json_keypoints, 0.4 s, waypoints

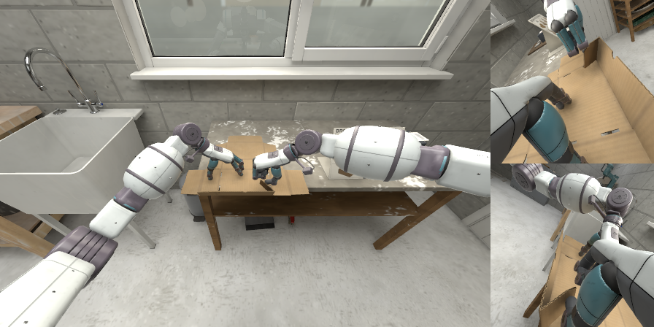R 688 -59 831, 2 17 -98, 17 97 18, 1, tips 24 30 133, 30 52 80, 8 50 80. L 766 92 791, 0 -3 -100, -21 98 -3, 119, tips 22 10 152, 30 -130 153, 6 -130 155. Base. Head 0 43. Camera 227 0 1360, 73 0 -68, 0 -100 0
{"right": {"points": [685.7, -79.9, 948.9, 686.6, -69.2, 829.0, 690.1, -48.9, 832.7], "thumb": [24.0, 29.6, 133.4], "index": [29.9, 51.9, 79.8], "middle": [7.8, 50.0, 79.6]}, "left": {"points": [765.9, 94.8, 910.9, 751.0, 159.5, 789.2, 780.5, 23.7, 792.8], "thumb": [22.0, 9.6, 151.6], "index": [29.9, -129.9, 153.5], "middle": [5.8, -130.3, 154.6]}, "base": [0.0, 0.0, 0.000], "head": [0.001, 0.751]}

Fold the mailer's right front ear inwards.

{"right": {"points": [683.6, -76.2, 944.9, 684.7, -64.7, 825.0, 688.0, -45.3, 828.6], "thumb": [24.4, 29.7, 133.3], "index": [29.8, 51.5, 80.1], "middle": [7.8, 50.0, 80.4]}, "left": {"points": [770.0, 94.3, 899.3, 752.6, 160.0, 778.8, 781.2, 25.4, 779.8], "thumb": [19.3, 7.8, 151.9], "index": [29.9, -129.6, 153.6], "middle": [5.8, -132.2, 155.4]}, "base": [0.0, 0.3, 0.000]}
